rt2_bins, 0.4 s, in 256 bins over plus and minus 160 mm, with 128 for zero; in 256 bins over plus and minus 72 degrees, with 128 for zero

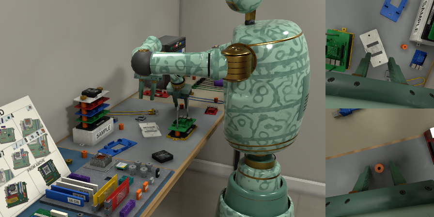R 435 -238 21, -1 -38 -93, -100 1 1, 43. L 482 70 150, 0 23 -97, 100 0 0, 41. Base. Camera -210 1570 698, 36 -87 -34, -92 -38 1

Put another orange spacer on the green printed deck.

0 128 128 128 128 128 128 154 190 139 94 140 128 128 160 128 128 128
